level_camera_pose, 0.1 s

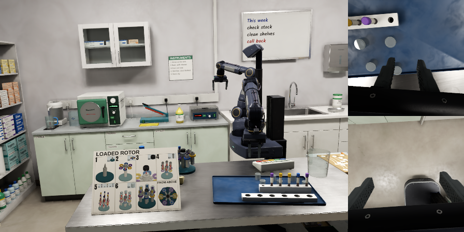R 411 267 2613, -2 96 28, 100 0 7, 110. L 409 514 1452, -3 100 -7, -96 0 27, 36. Base. Camera 690, -1 19 98, 100 4 0
R603567903498596528600500507110 L602628613497600493404500527036 B500500500

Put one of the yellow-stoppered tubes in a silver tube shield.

L613629604498600491402500518036
